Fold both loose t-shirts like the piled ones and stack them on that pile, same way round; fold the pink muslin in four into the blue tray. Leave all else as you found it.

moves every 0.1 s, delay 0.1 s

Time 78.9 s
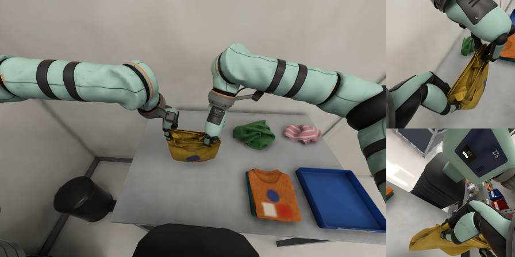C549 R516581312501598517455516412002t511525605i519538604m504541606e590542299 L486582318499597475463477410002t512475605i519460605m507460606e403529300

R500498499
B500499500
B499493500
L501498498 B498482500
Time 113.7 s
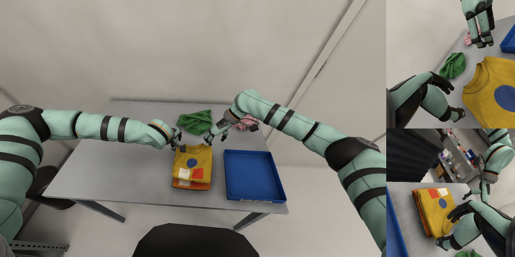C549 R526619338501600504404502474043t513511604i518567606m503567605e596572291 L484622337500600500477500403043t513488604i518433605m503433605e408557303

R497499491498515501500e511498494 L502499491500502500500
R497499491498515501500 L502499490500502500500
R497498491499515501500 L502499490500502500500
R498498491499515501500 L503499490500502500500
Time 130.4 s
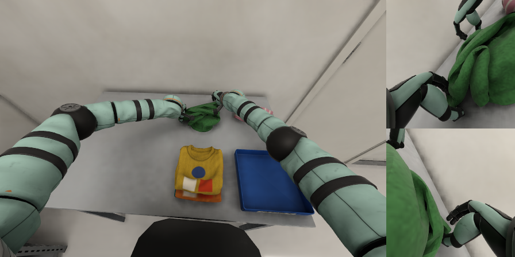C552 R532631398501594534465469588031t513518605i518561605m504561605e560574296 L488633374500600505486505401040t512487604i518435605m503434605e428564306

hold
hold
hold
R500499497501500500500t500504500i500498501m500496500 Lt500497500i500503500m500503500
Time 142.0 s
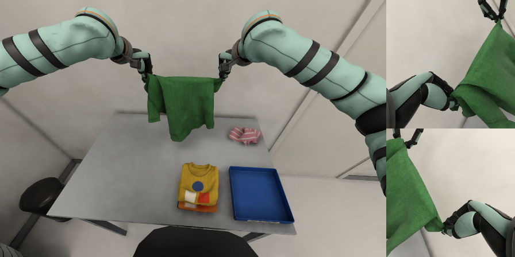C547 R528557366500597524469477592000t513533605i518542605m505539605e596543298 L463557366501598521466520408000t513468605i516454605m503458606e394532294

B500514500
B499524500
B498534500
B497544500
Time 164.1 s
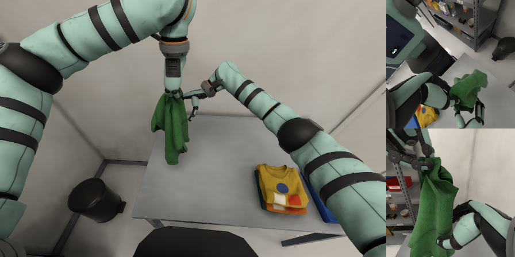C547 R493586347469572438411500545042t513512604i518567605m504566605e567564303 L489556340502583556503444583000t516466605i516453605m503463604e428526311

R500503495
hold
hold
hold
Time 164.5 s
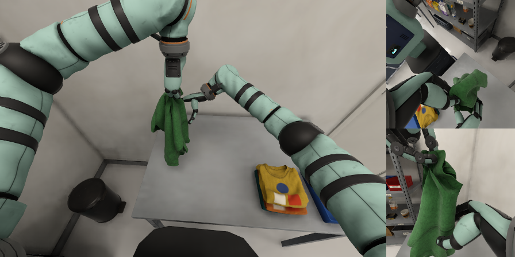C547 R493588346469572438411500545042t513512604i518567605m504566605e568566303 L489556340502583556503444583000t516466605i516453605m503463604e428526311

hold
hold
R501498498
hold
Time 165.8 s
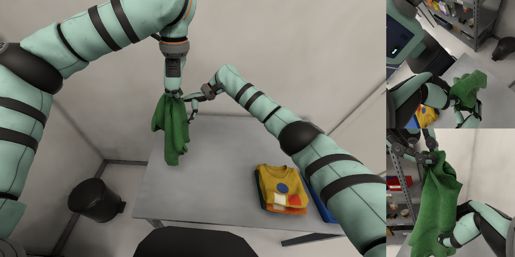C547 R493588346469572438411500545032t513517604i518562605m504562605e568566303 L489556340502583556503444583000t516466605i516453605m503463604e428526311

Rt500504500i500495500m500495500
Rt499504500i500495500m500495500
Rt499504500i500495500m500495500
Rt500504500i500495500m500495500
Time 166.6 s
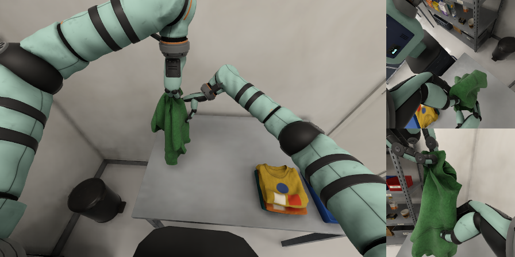C547 R493588346469572438411500545011t513526605i518550605m504549606e568566303 L489556340502583556503444583000t516466605i516453605m503463604e428526311

Rt500505500i500494500m500495500
Rt500505500i500494500m500494500
Rt500505500i500494499m500494500
Rt500506499i500494498m500494499
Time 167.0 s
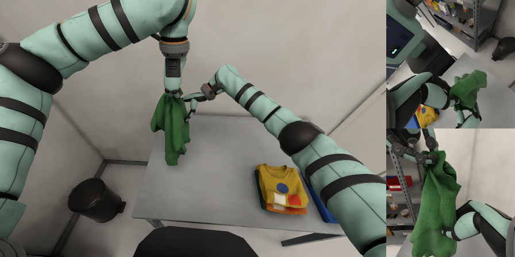C547 R493588346469572438411500545001t513530605i518544606m504543606e568566303 L489556340502583556503444583000t516466605i516453605m503463604e428526311

Rt500508499
Rt500507498m500497498
Rt501514495i499492497m500495497
Rt502520492i498487494m500492495
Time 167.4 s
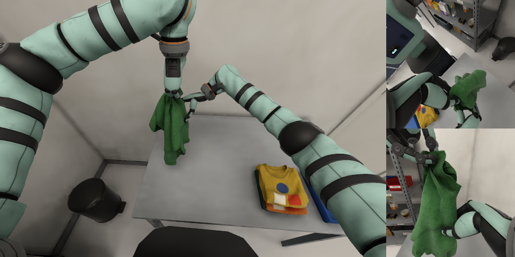C547 R493588346469572438411500545000t513531606i519543606m504542607e568566303 L489556340502583556503444583000t516466605i516453605m503463604e428526311

Rt502520492
hold
hold
hold
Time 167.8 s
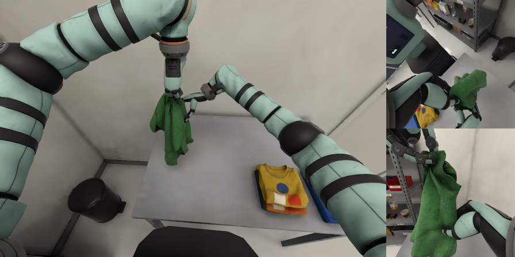C547 R493588346469572438411500545000t513532605i519543605m502542606e568566303 L489556340502583556503444583000t516466605i516453605m503463604e428526311

hold
hold
hold
hold
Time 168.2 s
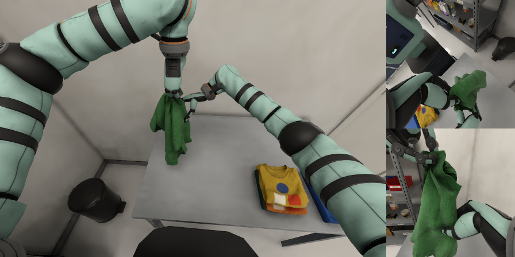C547 R493588346469572438411500545000t513532605i519542605m502541606e568566303 L489556340502583556503444583000t516466605i516453605m503463604e428526311

hold
hold
hold
hold
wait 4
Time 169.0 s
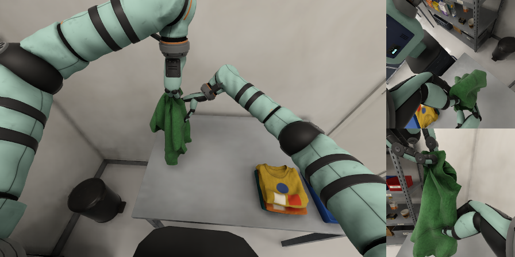C547 R493588346469572438411500545000t513532605i519542605m502541606e568566303 L489556340502583556503444583000t516466605i516453605m503463604e428526311

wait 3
R503497498503502500500 L500499498499498498500
R506496497507505501500 L499499498498495497500
R509495497510508501500 L499500499498492496500
R511493496511510501500 L500500499497491494500
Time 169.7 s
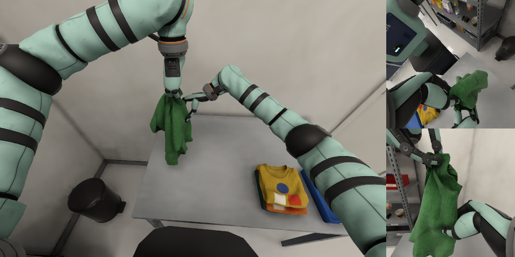C547 R495587346465576445413496550000t513532605i519542605m502541606e573567302 L489556340502584554497446584000t516466605i516453605m503463604e427527311

R512492496512511500500 L499500499496489493500
R512491496513511500500 L498500499496488493500
R511491496513511501500 L498501499496488493500
R510491496511510501500 L498501499496488493500
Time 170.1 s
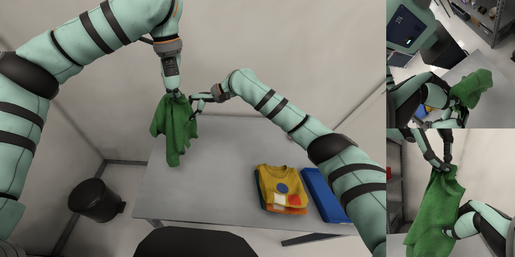C547 R500584345457585468423485562000t513532605i519542605m502541606e586570298 L488557340501587550477452585000t516466605i516453605m503463604e424530311

R510491497509509500500 L498501500496487493500
R510490497508509500500 L498500500497487493500
R509490497506508500500 L498500499497487494500
R508491497504507500500 L498501499496487494500
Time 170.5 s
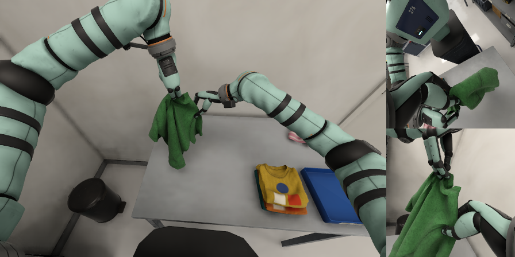C547 R504581345454588486433475570000t513532605i519542605m502541605e595571293 L488558340501589545456460580000t516466605i516453605m503463604e420533310

R508490498503507499500 L498501499496487494500
R508490498503507498500 L498501500496487494500
R507489497502507496500 L498501499496487494500
R507488498501507495500 L498501499497486494500
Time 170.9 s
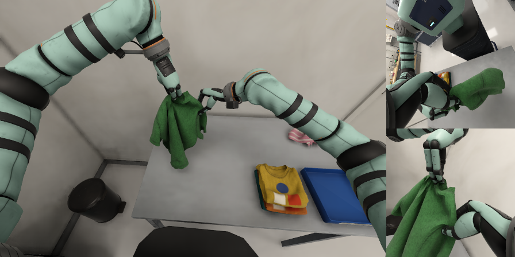C547 R508577345455589496440473576000t513532605i519542605m502541605e600569292 L487559341501592539437470572000t516466605i516453605m503463604e416536309

R506488498501507494500 L498501499497486494500
R506487498500507493500 L498500499496486495500
R505487498499507492500 L499501499496486495500
R506487499499507491500 L499501499496486495500
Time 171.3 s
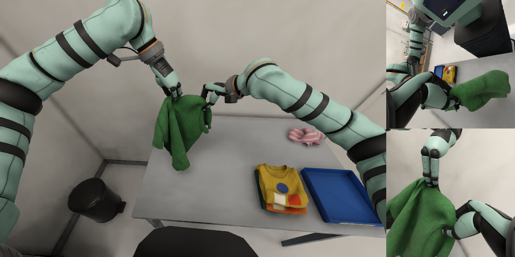C547 R511572345463593501447478582000t513532605i519543605m502541605e602562293 L486560341501594534420480557000t516466605i516453605m503463604e411538307

R505486498499507491500 L498501499496486495500
R504486498499506490500 L498501499496486495500
R503486498498505490500 L498500499497487495500
R503488498498505491500 L498501499497488496500
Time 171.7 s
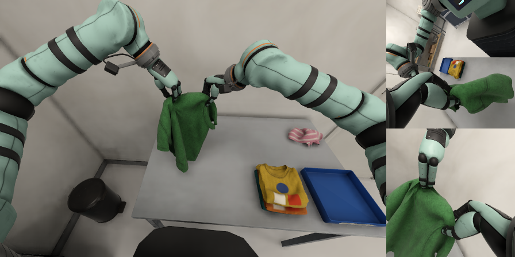C547 R513567345477597502453487587000t513532605i519543605m502540605e600551295 L485561341501596529409489539000t516466605i516453605m503463604e407540305

R503491499498504493500 L499500499498491498500
R502493499499502495500 L500499499499494499500
R501495499m502494497 L501499499499497499500
hold
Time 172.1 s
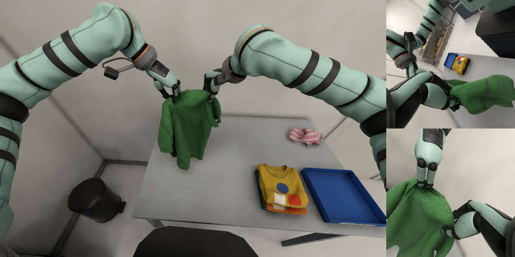C547 R515564345487599501456493589000t513532605i519543605m502540605e598543297 L485562341501596526404493528000t516466605i516453605m503463604e405541304

hold
hold
hold
hold
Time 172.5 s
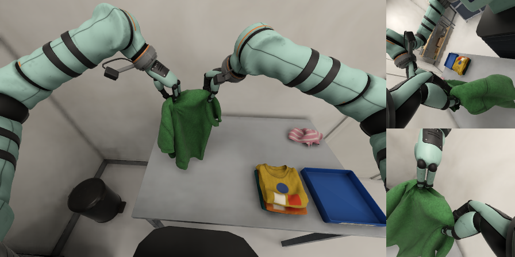C547 R514564345487599501456494589000t514532605i519543605m503541606e597543297 L485562341501597526404494528000t516466605i516453605m503463604e404541303

hold
hold
L501499499
hold
hold
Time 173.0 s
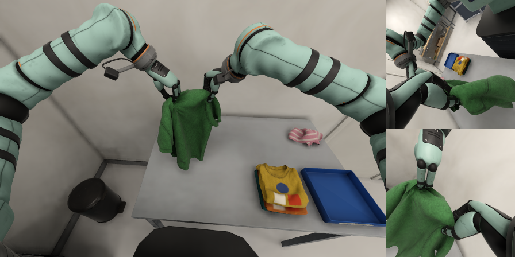C547 R514564345487599501456494589000t514532605i519543605m503541606e597543297 L485562341501597526404494528000t516466605i516453605m503463604e404541303

hold
hold
hold
hold
hold
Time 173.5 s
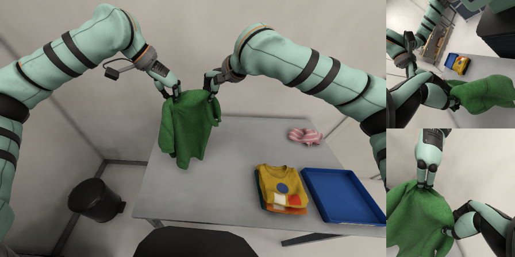C547 R514564345487599501456494589000t514532605i519543605m503541606e597543297 L485562341501597526404494528000t516466605i516453605m503463604e405541303

hold
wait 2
R500496498500501499500 L502500499499498498500
R500492498500502498500 L503502499498495496500
R499488499499503498500 L503505499498493494500
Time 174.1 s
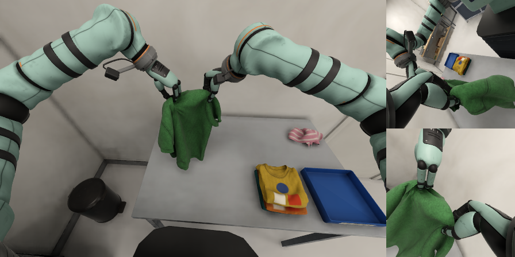C547 R514564345487599501456494590000t514532605i519543605m503541606e597542297 L486562341502597525404495527000t516466605i516453605m503463604e404541303

R498486499499504497500 L504506500497491492500
R498484498500504496500e491487503 L504507500496490491500
R498483498500504496500 L505509500496489490500
R498483499500504496500 L506509500496488490500
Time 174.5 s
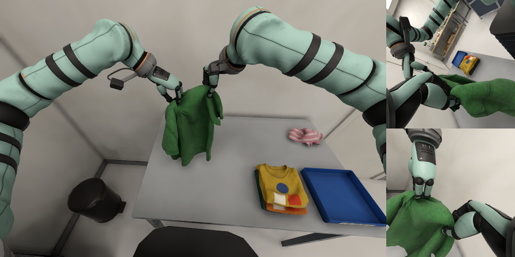C547 R514558345492600500461497592000t514532605i519543605m503541606e594536298 L488565341510597521401507514000t515466605i516453605m503463604e402546302

R499483499500504496500 L506509500496489490500
R500484499500503496500 L505508500496490490500
R499486498500503497500 L504506499497491492500
R499489498500503498500 L503504499498493494500
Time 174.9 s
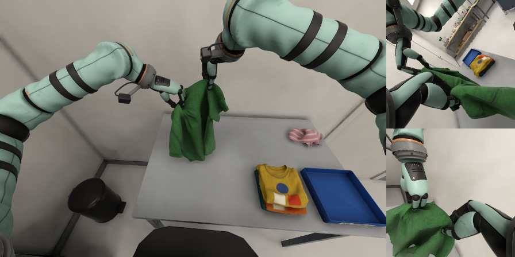C547 R514552345498600500466499594000t514532605i519543605m503541606e590529299 L490570342521596517403522496000t515466605i516453605m503462604e399553299

R500492499 L503503499498496496500
R501495499500500499500 L502502499499498498500
hold
hold
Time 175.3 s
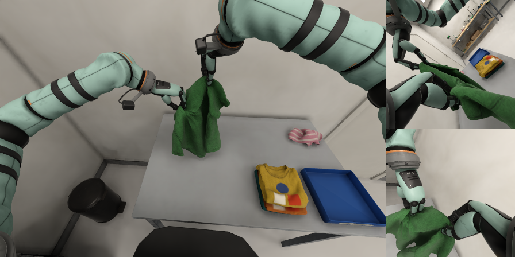C547 R513549345501600500468500595000t514532605i519543606m503541606e588526299 L492572342526595516405529488000t515466605i516453605m503462604e397555298

hold
hold
Lm501504498
Lt499491496i501505498m500496500
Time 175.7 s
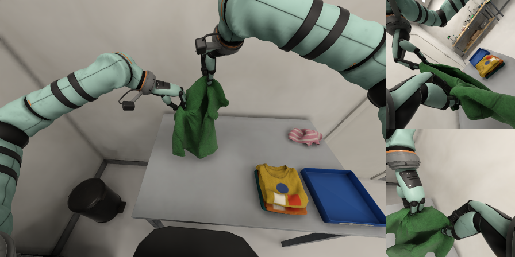C547 R513549345501600500468500595000t514532605i519543606m503541606e588526299 L492572342527595516405529488000t515466605i516453605m503462604e397555298

Lt498509500i501490501m500485502
Lt497524500i501480500m500471502
Lt497527500i500478499m500475501
Li500484499m500485499
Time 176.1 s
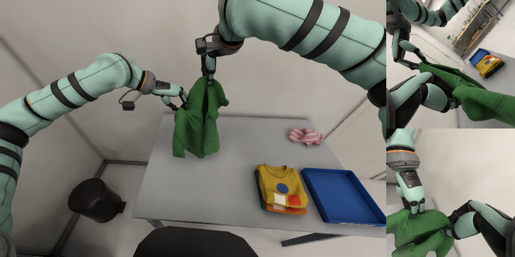C547 R513549345501600500468500595000t514532605i519543605m503541606e588526299 L491572342526595516405529488016t514474605i517443606m503448606e397555298

Lt500508499i500493499m500491498
Li500499500m500495499
Lm500497500
hold
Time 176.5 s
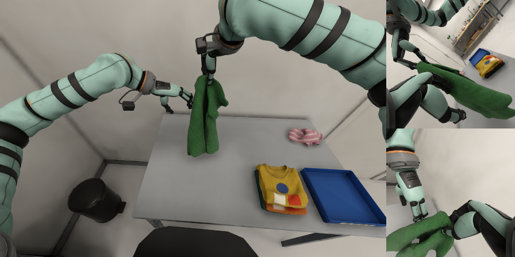C547 R513549345501600500468500595000t514532605i519543605m503541606e588526299 L491572342526595516405528488050t513492604i517428605m503430605e397555298

hold
hold
L500498499
hold
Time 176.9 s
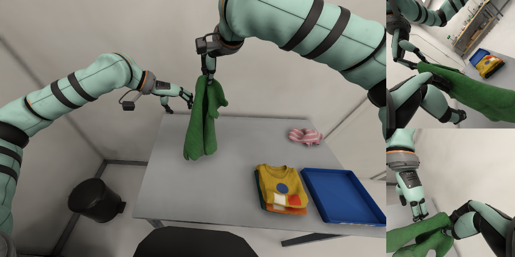C547 R513549345501600500468500595000t514532605i519543605m503541606e588526299 L491572342526595516405528488050t513492604i517429605m503429605e397555298

L500498499500499499500
hold
L499498498
L499498498500499499500
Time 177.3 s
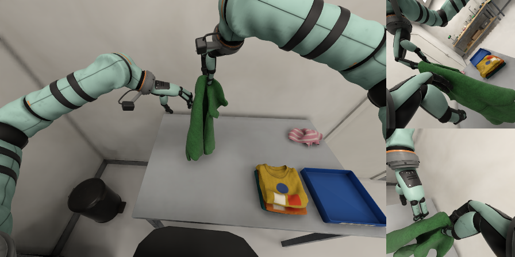C547 R513549345501600500468500595000t514532605i519543605m503541606e588526299 L491572342527595517405529488050t513492604i517429605m503429605e397555298

L499499499
L498499499499499499500
L498498499499499499500
L499498499500499499500
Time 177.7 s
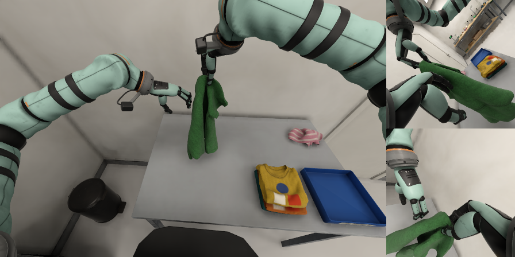C547 R513549345501600500468500595000t514532605i519543606m503541606e588526299 L490572342528594516406531486050t513492604i517429605m503429605e396556297

L498498498500499498500
L496498499499497497500
L494497499497495496500
L491497500496494495500
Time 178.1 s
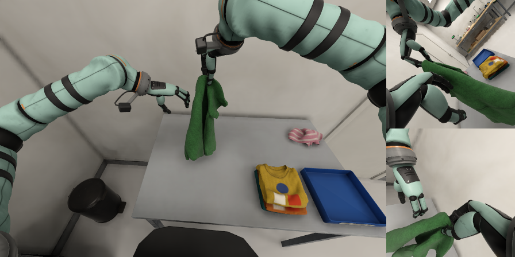C547 R513549345501600500468500595000t514532605i519543606m503541606e588526299 L489571342531594516407533483050t513492604i517429605m503429605e394556295

L489497500495492494500
L488497500493490493500
L487497501492489492500
L486497501492487491500
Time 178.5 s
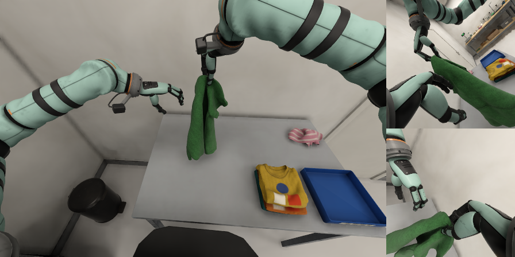C547 R513549345501600500468500595000t514532605i519543606m503541606e588526299 L484571342538592513414540469050t513492604i517429605m503429605e390557291

L486497500491487491500
L487498500491487492500
L489498501491487493500
L491498501491488493500
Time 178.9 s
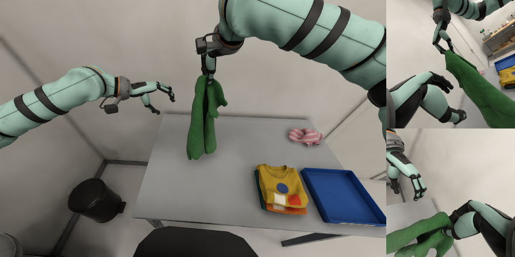C547 R513549345501600500468500595000t514532605i519543606m503541606e589526299 L478570343548587509428545447050t513492604i517429605m503429605e384556284

L493499500491489494500
L495500500491490495500
L496500500491490496500
L496501500491489496500
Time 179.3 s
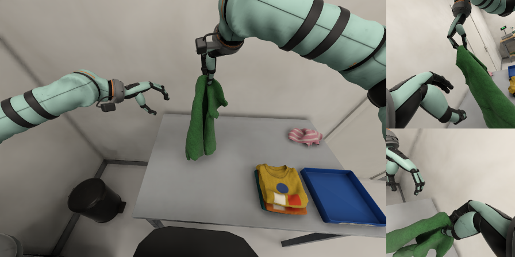C547 R513549345501600500468500595000t514532605i519543606m503541606e588526299 L475570344555584506443542430050t513492604i517429605m503429605e381553280

L496502501491489495500
L497504500491490495500
L496505500491490496500
L496506501490490496500
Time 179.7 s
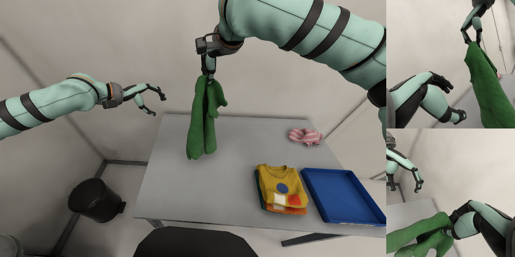C547 R513549345501600500468500595000t514532605i519543606m503541606e588526299 L473572345560580503458535416050t513492604i517429605m503429605e379551278

L497507501490490496500
L498508500490490496500
L499508500490490496500
L499509500489490497500
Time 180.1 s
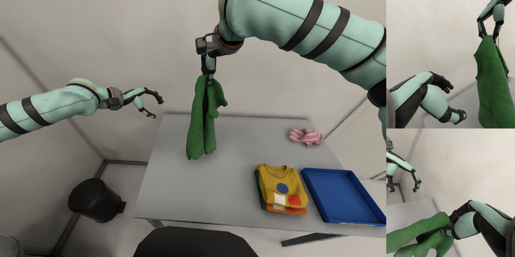C547 R513549345501600500468500595000t514532605i519543606m503541606e588526299 L471575345565576501474523406050t513492604i517429605m503429605e379551277

L499510501489490497500
L499509501490490497500
L500508500491492497500
L501506499493494498500
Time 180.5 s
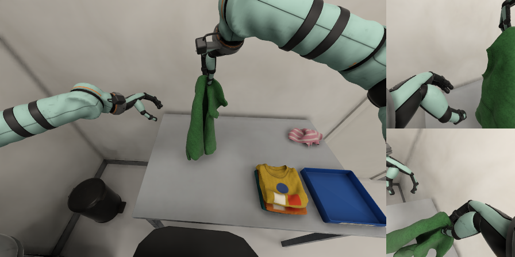C547 R513549345501600500468500595000t514532605i519543606m503541606e588526299 L470580346569572499490508401050t513492604i517429605m503429605e379553278

L501503499495496499500
L501501499498498500500
L501499499
hold
